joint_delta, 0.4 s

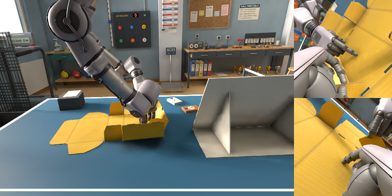R joints -33 -2 71 -128 47 57, 87 -64 13, -1 1 -100, 14 99 1, 72, tips 15 -14 122, 26 104 125, 5 43 74, -11 40 66, -27 38 59. L joints -36 3 82 -116 52 32, 132 90 66, 33 -11 -94, 16 99 -6, 0, tips 14 -35 108, 21 -51 110, 5 -45 63, -12 -43 56, -28 -40 51. Torso joints 679. Base. Camera -50 -731 401, 21 91 -35, 97 -24 -4

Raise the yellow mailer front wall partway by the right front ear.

R507499477508483483485t500505501i499487503m500500499r500500499l500499500 L499501501499502502508t501507500i501490500m500500506r500502506l500501504 T499
